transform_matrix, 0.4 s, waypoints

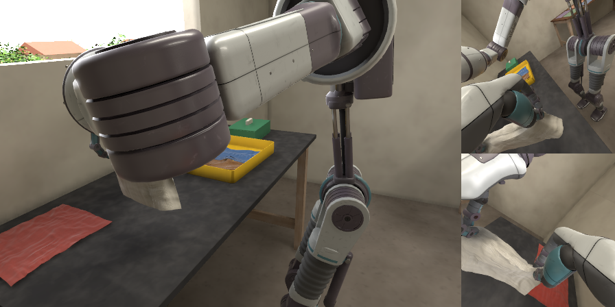R 584 183 254, -1 1 -100, 23 97 1, 0, tips 18 44 152, 26 61 154, 6 69 152. L 395 229 255, 0 -1 -100, 22 97 -1, 0, tips 26 -57 151, 30 -77 153, 5 -61 155. Base. Camera -4 922 565, 28 -90 -35, -96 -29 -3
right matrix: -0.974 0.225 -0.006 0.584 0.225 0.974 0.007 0.183 0.007 0.006 -1.000 0.254; gripper: 0.000; thumb: 0.018 0.044 0.152; index: 0.026 0.061 0.154; middle: 0.006 0.069 0.152
left matrix: -0.975 0.224 -0.005 0.395 0.224 0.975 -0.006 0.229 0.003 -0.007 -1.000 0.255; gripper: 0.000; thumb: 0.026 -0.057 0.151; index: 0.030 -0.077 0.153; middle: 0.005 -0.061 0.155
base: 0.000 0.000 0.000

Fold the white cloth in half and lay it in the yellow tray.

right matrix: -0.974 0.225 -0.010 0.583 0.225 0.974 0.004 0.119 0.011 0.002 -1.000 0.254; thumb: 0.024 0.066 0.145; index: 0.028 0.044 0.148; middle: 0.006 0.067 0.151
left matrix: -0.975 0.224 -0.003 0.394 0.224 0.975 -0.009 0.164 0.001 -0.010 -1.000 0.254; thumb: 0.024 -0.072 0.144; index: 0.030 -0.071 0.151; middle: 0.007 -0.053 0.150
